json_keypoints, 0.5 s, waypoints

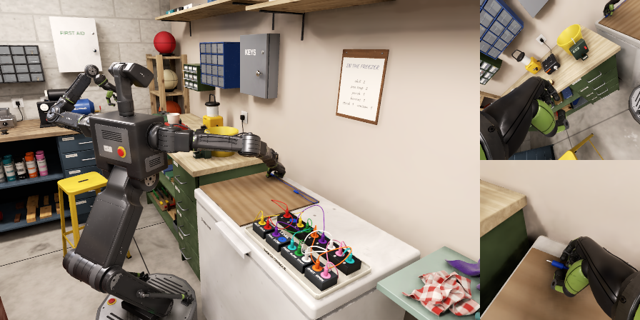R 612 -424 5, 20 36 -91, 87 -50 0, 11, tips 17 28 106, 17 66 108, 6 43 74, -10 41 66, -21 39 60. L 296 397 373, 0 2 -100, -87 49 1, 11, tips 18 -28 106, 17 -66 108, 6 -43 74, -10 -40 66, -21 -39 59. Base. Camera -858 -1055 686, 81 47 -34, 50 -87 0
{"right": {"points": [587.2, -467.9, 114.6, 598.1, -416.7, 5.5, 625.1, -432.1, 5.4], "thumb": [17.2, 28.5, 106.2], "index": [17.4, 65.8, 107.7], "middle": [6.3, 43.3, 74.3], "ring": [-10.1, 40.5, 65.9], "little": [-21.4, 39.5, 59.6]}, "left": {"points": [295.8, 394.5, 492.7, 282.2, 404.3, 372.9, 309.4, 388.8, 372.6], "thumb": [17.5, -28.3, 106.4], "index": [17.3, -65.8, 107.9], "middle": [6.5, -43.4, 74.5], "ring": [-9.7, -40.5, 65.8], "little": [-21.0, -39.2, 59.4]}, "base": [0.0, 0.0, 0.000]}

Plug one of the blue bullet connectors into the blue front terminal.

{"right": {"points": [587.3, -469.5, 115.1, 601.3, -420.0, 6.0, 622.5, -432.1, 6.0], "thumb": [17.4, 32.6, 106.0], "index": [17.4, 60.7, 107.6], "middle": [6.3, 43.4, 74.5], "ring": [-10.1, 40.2, 65.6], "little": [-20.7, 39.5, 58.8]}, "left": {"points": [295.9, 394.6, 492.7, 282.1, 404.4, 372.9, 309.6, 388.8, 372.6], "thumb": [17.5, -28.4, 106.4], "index": [17.3, -65.9, 107.9], "middle": [5.7, -43.5, 75.1], "ring": [-9.7, -40.4, 65.8], "little": [-21.6, -39.4, 59.3]}, "base": [-0.1, -0.2, 0.000]}
